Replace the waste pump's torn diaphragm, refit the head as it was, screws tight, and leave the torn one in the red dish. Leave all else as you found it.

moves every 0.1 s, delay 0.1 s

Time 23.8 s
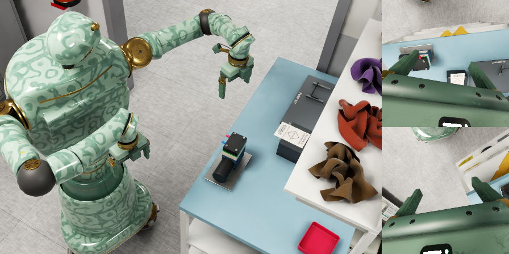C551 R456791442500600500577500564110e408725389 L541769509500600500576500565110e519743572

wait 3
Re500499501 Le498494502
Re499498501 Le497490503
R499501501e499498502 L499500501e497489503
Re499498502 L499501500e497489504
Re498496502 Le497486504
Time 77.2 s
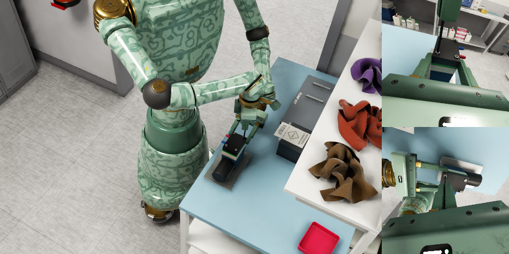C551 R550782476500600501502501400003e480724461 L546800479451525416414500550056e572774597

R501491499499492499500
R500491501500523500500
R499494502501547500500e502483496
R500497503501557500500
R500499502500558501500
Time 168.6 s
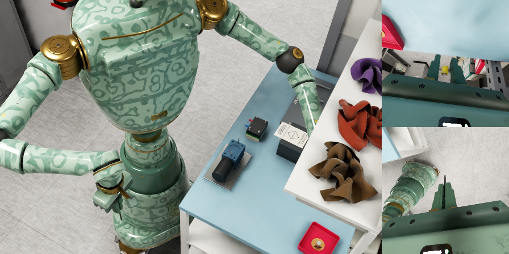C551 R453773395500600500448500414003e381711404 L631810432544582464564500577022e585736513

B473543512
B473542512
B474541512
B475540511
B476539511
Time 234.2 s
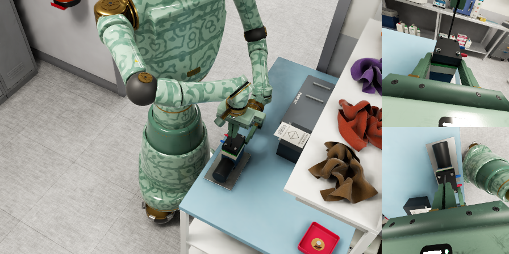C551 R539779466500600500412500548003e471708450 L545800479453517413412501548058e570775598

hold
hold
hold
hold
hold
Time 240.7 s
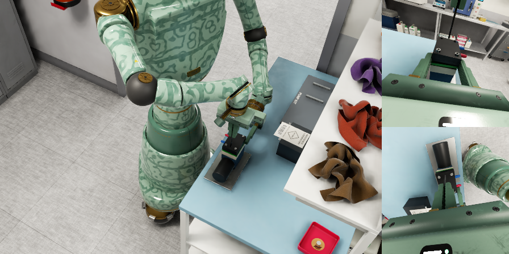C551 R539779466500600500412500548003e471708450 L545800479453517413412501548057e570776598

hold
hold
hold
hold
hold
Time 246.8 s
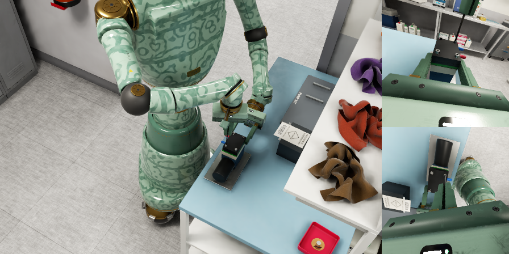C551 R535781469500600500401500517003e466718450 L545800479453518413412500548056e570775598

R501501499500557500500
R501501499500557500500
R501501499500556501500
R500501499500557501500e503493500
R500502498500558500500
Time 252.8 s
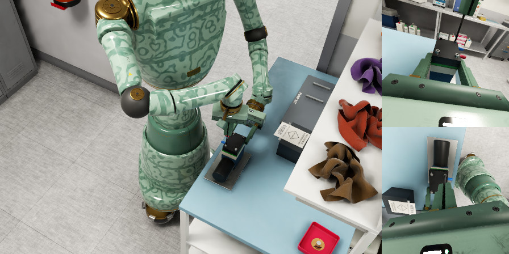C551 R535781469500600500404500528003e465721451 L545800479453518413412500548056e570775598

R501501499500555500500
R501501499500555500500
R501501499500554500500
R500501499500555500500
R500501498501555500500
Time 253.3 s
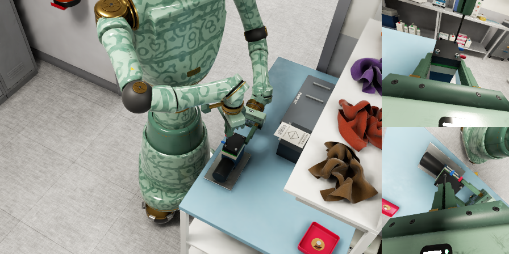C551 R535781469500600500474500596003e467715450 L545800479453518414412500548056e570775598

R500501498501555500500
R499501499500555500500
R499502499500554500500
R499502499500555500500
R498502499500555500500
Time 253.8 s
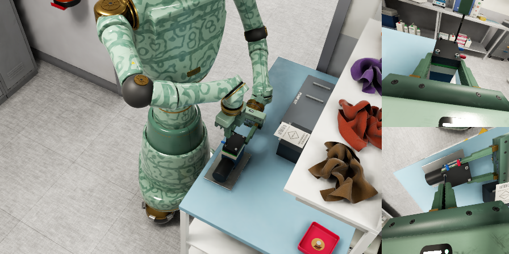C551 R535781468500600500569500573003e468709449 L545800479453518414412500548056e570775598

R498502500500555500500e501492500
R498502500500555500500
R498501500500551501500
R499497500500533500500
R499493501500507500500
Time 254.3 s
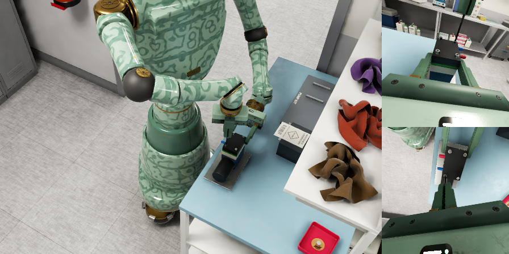C551 R534781467500600500599500485003e469703450 L545800479453518414412500548056e570775598

R500491500500477500500
R501493500500453500500
R502496501500443500500
R502498501500441500500
R501499501500440500500
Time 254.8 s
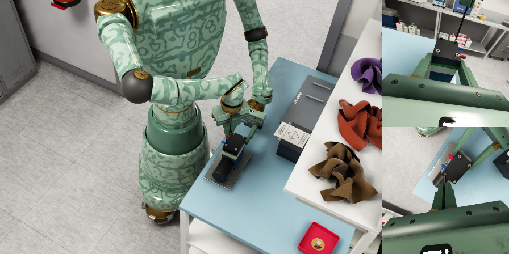C551 R535778467500600500588500547003e468704449 L545800479453518414412500548056e570775598

R501499501500441499500
R501499502499441499500
R500500503499441500500
R500499503499441500500
R500499502500441500500e497515501
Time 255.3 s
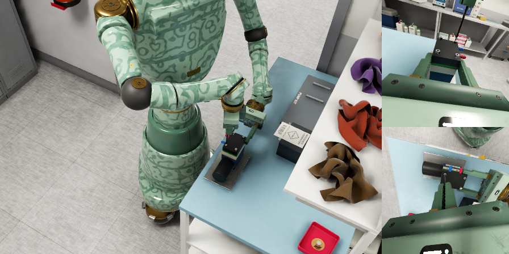C551 R535778468500600500497500600003e467711449 L545800479453518414412500548056e570775598

R499499501500441500500
R498499501499441500500
R498499502499441500500
R498499502500441500500
R498499501500441500500
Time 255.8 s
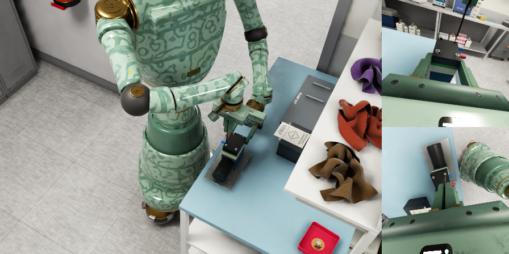C551 R535778469500600500409500542003e466718450 L545800479453518414412500548056e570775598

R498499500499441499500e497516503
R498499500499440499500
R498499500500441500500
R498500500500441500500
R499500499499441500500
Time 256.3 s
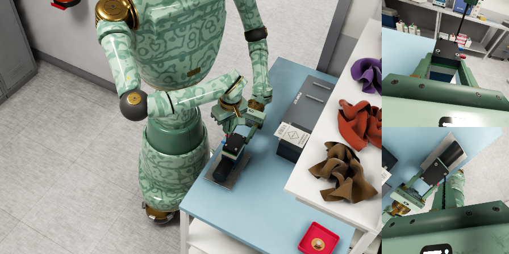C551 R534777469500600500421500438003e464725451 L545800479453518414412500548056e570775598

R499500498499441500500
R499499499500441500500e499515506
R499500499500440500500
R500500498499444500500
R500500499499465500500
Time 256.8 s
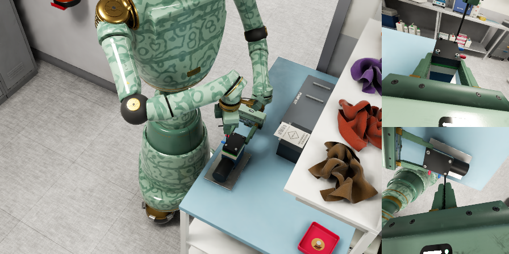C551 R533777468500600500520500402003e464733454 L545800479453518414412500548056e570775598

R500499500500488500500
hold
hold
R500505501500500500500
R500510501
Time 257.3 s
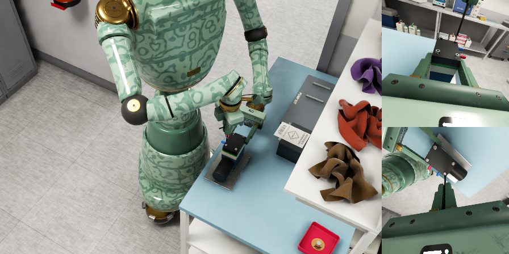C551 R534777468500600500539500408003e464734455 L545800479453518414412500548056e570775598

R499510501
R499508500500503499500
R500505501500524499500
R500502502500547500500
R500501502501557500500e501492496
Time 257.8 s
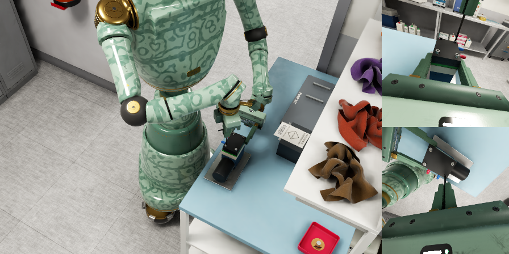C551 R533782469500600500516500401003e463736456 L545800479453518413412500548056e570775598

R500501502501558500500
R501501502501560500500
R501501502501559500500
R502501501500560500500
R502501501500559500500
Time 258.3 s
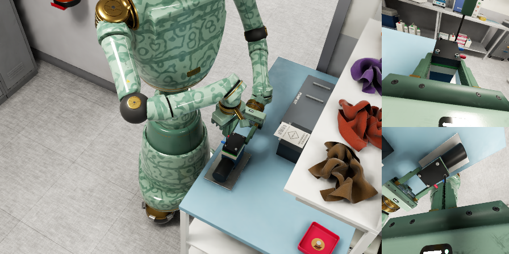C551 R534782469500600500419500441003e464730453 L545800479453518414412500548056e570775598

R502501500501559500500e503492498
R502501500501559500500
R502501500500559500500
R502501500500560500500
R502501499500560500500
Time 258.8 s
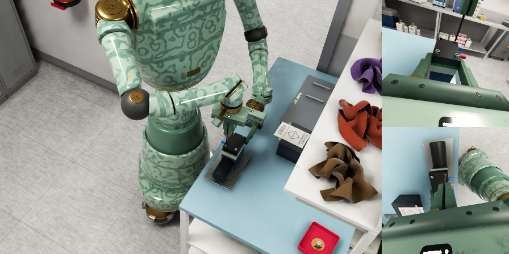C551 R535782469500600500411500546003e465724452 L545800479453518414412500548056e570775598

R501501499501559500500
R501501499501559500500e500492498
R500501499500559500500
R500501499500559500500
R500501498501560500500
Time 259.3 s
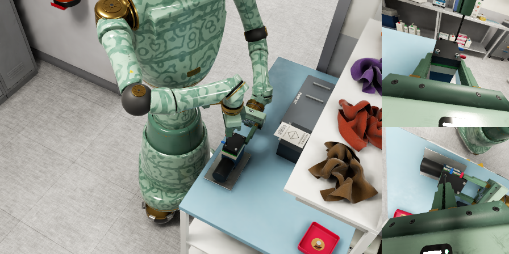C551 R535782468500600499501501600003e466718450 L545800479453518414412500548056e570775598

R499501498501559500500
R499501499500559500500
R498502499500560500500
R498502500500558500500e500491499
R498502500500559500500
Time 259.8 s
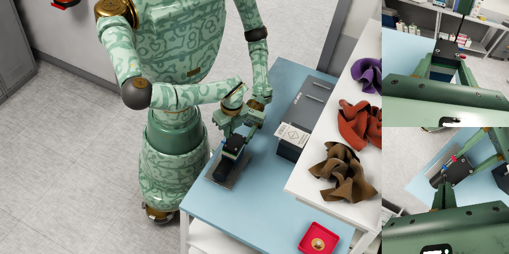C551 R535782467500600500590500543003e467711449 L545800479453518414412500548056e570775598

R498501500501555500500
R499497501501535500500
R500492501500509500500
R501491501500479500500
R502494501500456500500
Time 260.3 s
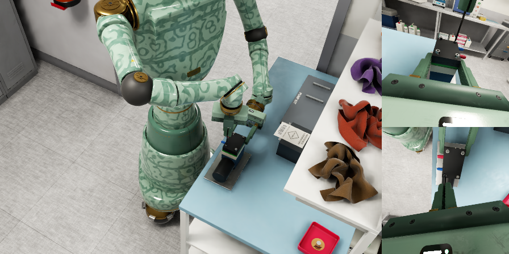C551 R535780467500600500599499486003e467706449 L545800479453518414412500548056e570775598

R504497502500446500500
R506498503500445500500
R507499505499445500500e506516504
R508498506499444500500
R509499506500444500500
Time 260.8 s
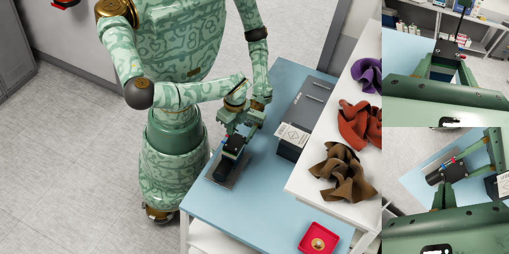C551 R537778469500600500566500575003e469712450 L545800479453518414412500548056e570775598

R509499507500444499500
R509499508500445499500
R509498507499445499500
R509499507499444500500
R509499508499445500500
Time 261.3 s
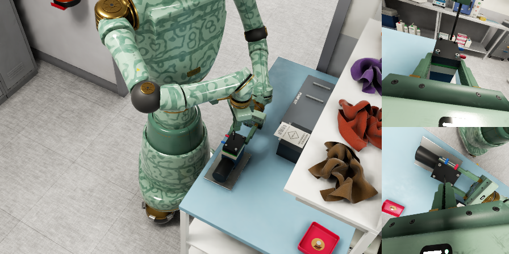C551 R542778473500600500468500595003e473718453 L545800479453518414412500548056e570775598

R508499508500445500500e508514508
R508498507500445499500
R507499506500444499500
R507499506499445499500
R506499505499445500500
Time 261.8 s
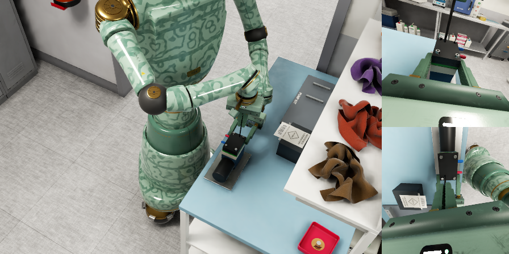C551 R547777476500600500402500520003e477725457 L545800479453518414412500548056e570775598

R505499504499445500500
R503499503499445499500e503514507
R502499502500445499500
R502499501500445500500
R501499500499445500500
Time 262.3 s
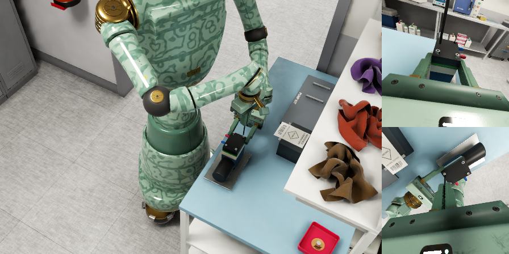C551 R549777478500600500432500426003e480731460 L545800479453518414412500548056e570775598

R500500499499445499500e500513507
R499500499500445499500
R499500498499445500500
R500500498499448500500e502511507
R500499499499467500500
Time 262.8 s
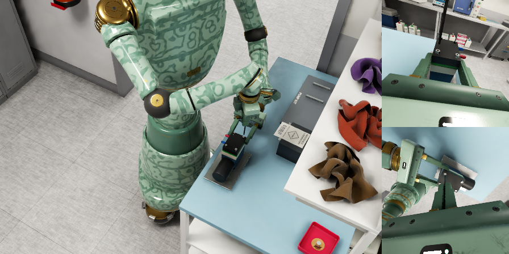C551 R549777477500600500528500404003e480736464 L545800479453518414412500548056e570775598

R499500500500488500500
hold
hold
R500504501500499500500
R500509501500498500500
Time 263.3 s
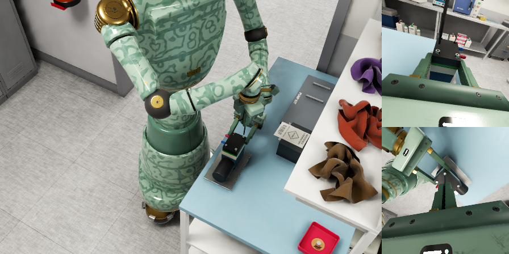C551 R549777477500600500546500411003e480739465 L545800479453518414412500548056e570775598

R500510501
R500509500500504500500
R500504501500524500500
R499501502500546500500
R500501502500557500500e500493495
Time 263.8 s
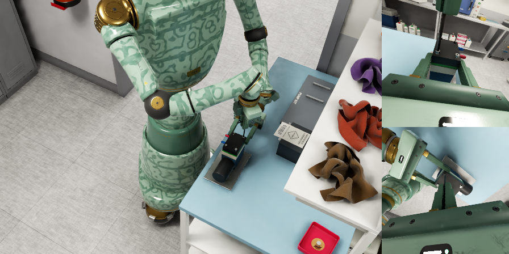C551 R549781477500600500525500403003e480741466 L545800479453518413412500548056e570775598

R500501502501559500500
R501501502501560500500
R501501502501559500500
R502501502500558501500
R502501502500559501500e502492498
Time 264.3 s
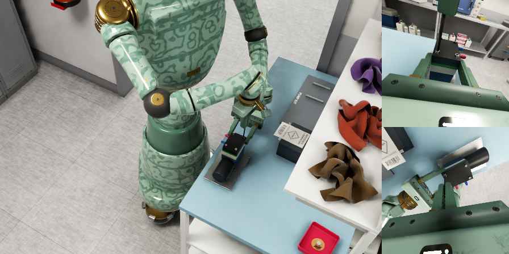C551 R550781478500600500425500433003e480735463 L545800479453518413412500548056e570775598

R502501501500559500500
R502501501501559500500
R502501500501559500500
R502501500500559500500
R502501500500558500500
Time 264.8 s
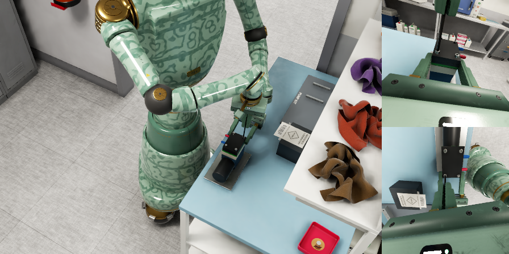C551 R551781478500600500407500537003e481729461 L545800479453518414412500548056e570775598

R502501499500560500500e501493498
R501501499501560500500
R501501499501559500500
R500501499500559500500
R500501499500558500500
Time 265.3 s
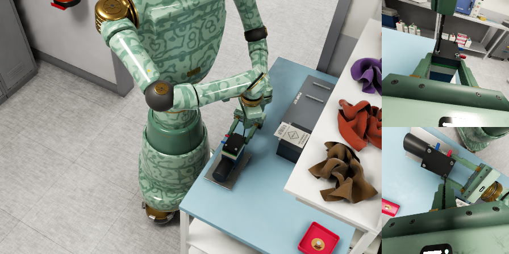C551 R551781477500600500491500600003e482724459 L545800479453518414412500548056e570775598

R500501499500559500500
R499501499501559500500
R499502499501559500500
R498502500500559500500e500492498
R498502500500560500500
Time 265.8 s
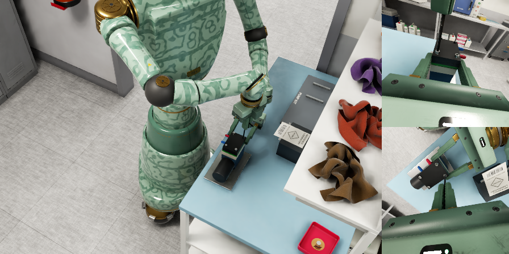C551 R551781476500600500585500553003e482717458 L545800479453518414412500548056e570775598

R498501500500554500500
R499497501501534500500
R499492501500508500500
R500491501500478500500
R501493500500453500500
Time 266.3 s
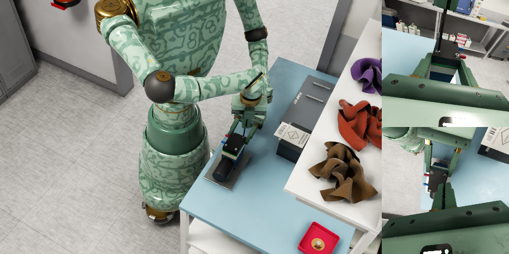C551 R550779476500600500600500498003e482712457 L545800479453518414412500548056e570775598

R502497500500443500500
R502499501500441500500
R501499502500440499500e500517503
R501499502500440499500
R500499501499441499500
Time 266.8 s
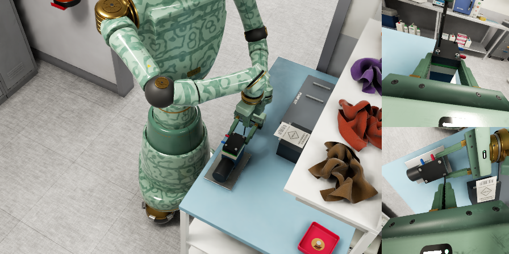C551 R551778477500600501551499586003e482718458 L545800479453518414412500548056e570775598

R500499502499441500500
R500499502499442500500
R499499502500440500500
R499498502500441499500e498514504
R498499502499441499500
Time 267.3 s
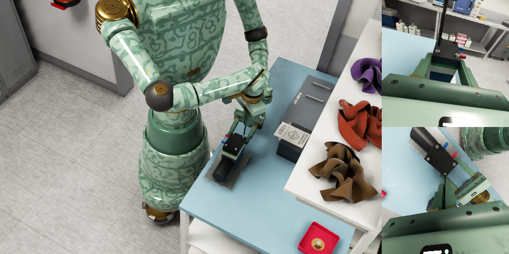C551 R551778478500600501446499584003e482724459 L545800479453518414412500548056e570775598

R498499502499440499500
R498499501499440500500
R498499501499441500500e499513505
R498499501500441500500
R498499500500441500500
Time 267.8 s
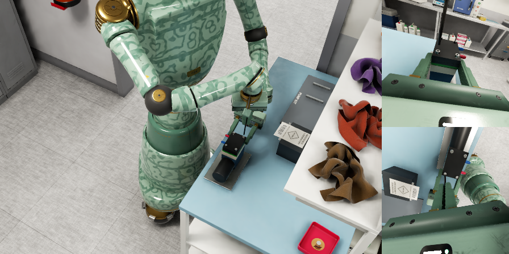C551 R550777478500600500401500489003e481731461 L545800479453518414412500548056e570775598

R498500499499441499500
R498500499499441499500e498514506
R498500498499440500500
R499499498500440500500
R499499498500441500500e500513508
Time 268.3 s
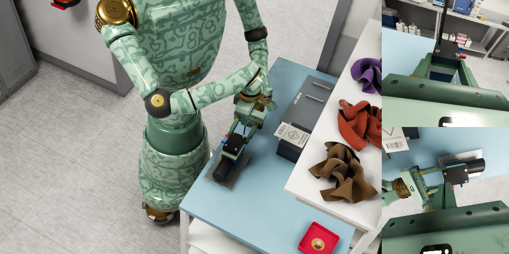C551 R549777478500600500465500406003e480737464 L545800479453518414412500548056e570775598

R500500498499441499500
R500500499499445499500
R500500499500466500500
R500500500500487500500
hold
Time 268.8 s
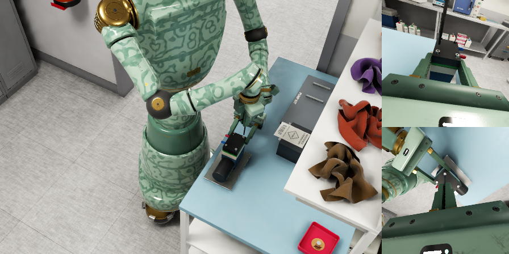C551 R549777477500600500548500413003e481743468 L545800479453518414412500548056e571775598

hold
R499504500
R499509500
R500511501
R500508501500504500500
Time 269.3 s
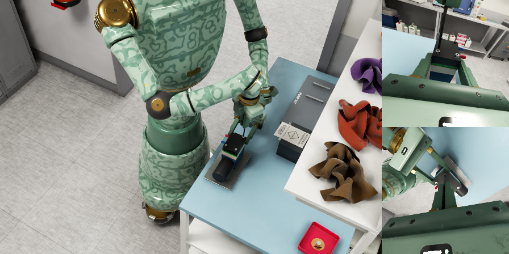C551 R549780477500600500549500413003e480744469 L545800479453518414412500548056e570775598

R500504501500524500500e500501501
R499501502500546500500e500496497
R500501502500558500500
R500501502501559501500
R501501502501559500500e501491494
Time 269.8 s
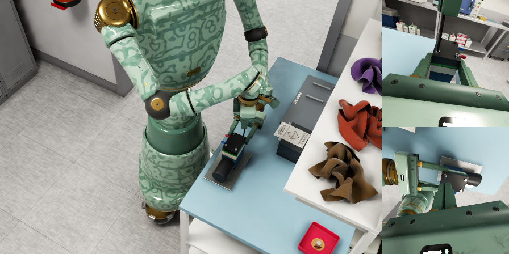C551 R549782478500600500483500401003e480743468 L545800479453518413412500548056e570775598

R501501502500559500500
R501501502500560500500
R502501501501559500500e501492495
R502501501501558500500
R502501501500559500500
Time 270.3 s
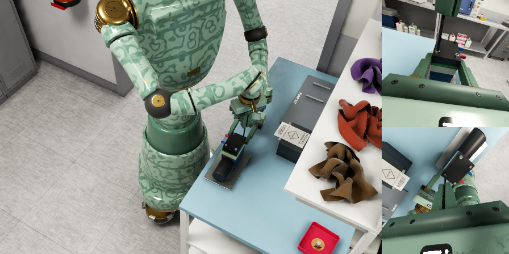C551 R550782478500600500404500471003e480738465 L545800479453518414412500548056e570775598

R502501500500560500500e502492497
R502501500501559500500
R502501499501560500500
R502501499501559500500
R501501499500558500500
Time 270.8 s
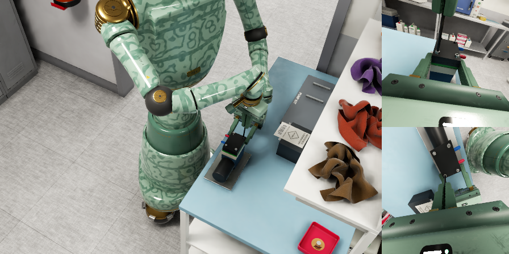C551 R551782478500600500431500573003e481732462 L545800479453518414412500548056e570775598

R501501499500559500500e501493497
R501501499500559500500
R500501499501559500500
R500501499501559500500
R499501499500559500500
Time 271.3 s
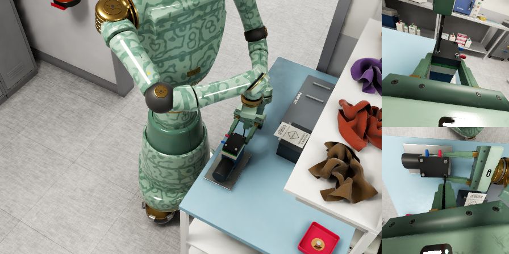C551 R551782477500600500535500594003e482727460 L545800479453518414412500548056e570775598

R499501499500558500500e499493497
R499501499500560500500
R498501500500560500500
R498501500500556500500
R499497501500535500500
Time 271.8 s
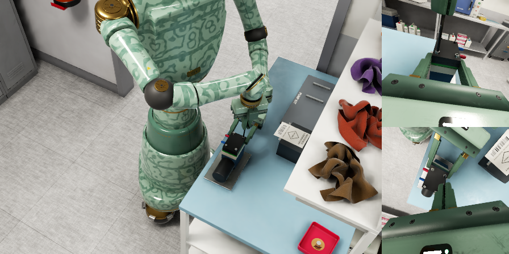C551 R550782476500600500599500512003e482721458 L545800479453518414412500548056e570775598

R500492501500508500500
R501490501500477499500
R501493500500453499500
R501497500500444500500e500513503
R501499501500441500500
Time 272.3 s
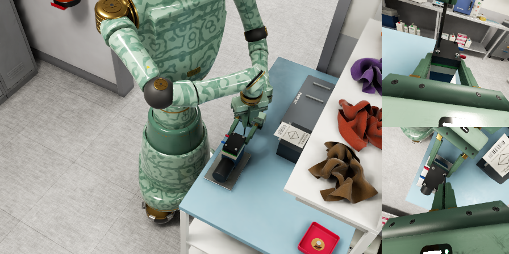C551 R551778476500600500593500537003e481719457 L545800479453518414412500548056e570775598

R501499501500441500500
R501499502499442500500
R500499502499441500500e501513506
R500499502499441500500
R500499502500440499500
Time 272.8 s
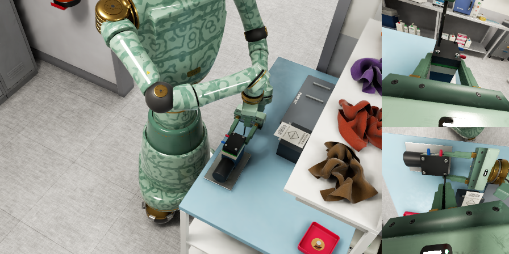C551 R551778477500600500509500600003e482726460 L545800479453518414412500548056e571775598

R499499503500441499500
R499499502499442500500e500512505
R499499502499441500500
R498499501499441500500
R497499501500441500500e498513505
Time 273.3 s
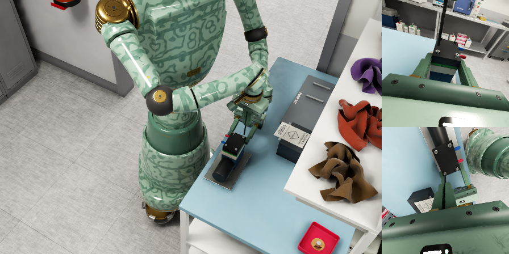C551 R551778478500600500415500553003e481732462 L545800479453518414412500548056e570775598

R497499500500441500500
R498500500499440499500
R498499500499441499500
R498499500499442500500e500512508
R498500499500442500500
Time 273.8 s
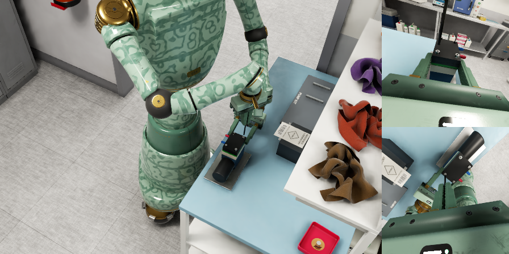C551 R550777478500600500415500447003e481738465 L545800479453518414412500548056e571775598

R499500499500441500500
R499500498499440500500e500505503
R499500498499441500500e499500500
R500499498500441500500
R500499498500445500500
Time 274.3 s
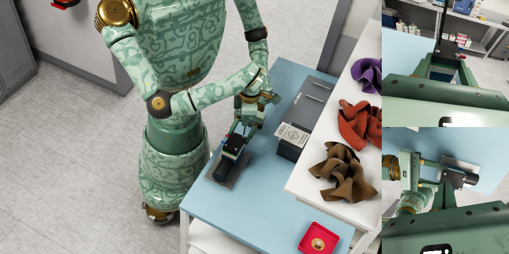C551 R549778477500600500509500400003e481742468 L545800479453518414412500548056e571775598

R500500500500465499500
hold
R500499500500498500500
hold
hold
